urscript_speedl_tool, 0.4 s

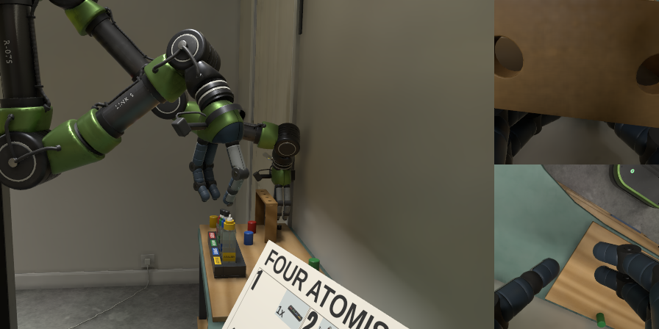R -42 175 751, 0 100 0, -69 0 73, 28, tips 0 -23 145, 12 22 146, -12 22 147. L 108 370 1341, 1 100 -7, -14 7 99, 20, tips 0 19 145, 12 -18 146, -12 -18 147. Base. Camera 1251, 0 16 99, 100 -3 0

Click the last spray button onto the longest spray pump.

speedl(in_tool([0.000, 0.000, 0.000, 0.00, 0.00, 0.00]), a=5) # right
rq_move(198) # right
set_thumb([0.000, 0.000, 0.000]) # right
set_index([0.000, 0.000, 0.000]) # right
set_middle([0.000, 0.000, 0.000]) # right
speedl(in_tool([-0.002, 0.000, 0.057, 0.00, 0.00, 0.00]), a=5) # left
rq_move(215) # left
set_thumb([0.000, 0.000, 0.000]) # left
set_index([0.000, 0.000, 0.000]) # left
set_middle([0.000, 0.000, 0.000]) # left
set_base([0.000, 0.000, 0.000])
